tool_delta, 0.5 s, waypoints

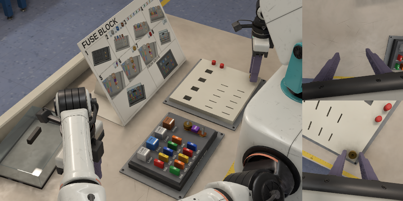R 353 931 1194, 0 100 0, 15 0 99, 38. L -146 807 612, 0 100 0, 33 0 94, 80. Base. Camera 953, 0 66 75, 100 0 0

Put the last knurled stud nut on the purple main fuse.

R500500500500500500462 L500500500 B500500500
